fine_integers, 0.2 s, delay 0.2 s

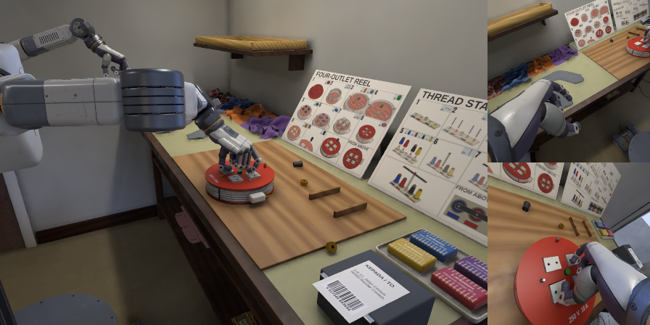R 576 -283 853, 3 -3 -100, 67 -74 5, 27, tips 16 18 107, 16 74 108, 6 45 63, -10 42 56, -22 42 51. L 422 360 1030, -10 -36 -93, -97 23 2, 27, tips 15 -14 124, 21 -77 125, 6 -34 76, -9 -32 67, -20 -34 61. Base. Camera 162 -966 1225, 49 78 -39, 85 -53 0
57612,-28279,85319,28936,11140,334,2661,1587,1795,10688,1618,7443,10849,615,4469,6276,-1015,4206,5638,-2189,4151,5126,42198,35951,102985,17498,-22029,3198,2696,1509,-1361,12445,2138,-7697,12483,557,-3417,7631,-943,-3246,6666,-2013,-3406,6108,0,0,0

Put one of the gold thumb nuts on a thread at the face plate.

57662,-28290,88533,28911,11127,371,2606,1587,1799,10619,1618,7543,10749,615,4269,6986,-1014,4101,6254,-2095,3950,5639,42215,35959,102981,17497,-22027,3196,2689,1525,-1358,12442,2141,-7683,12482,556,-3389,7654,-895,-3226,6717,-1879,-3384,6171,-1,-1,1
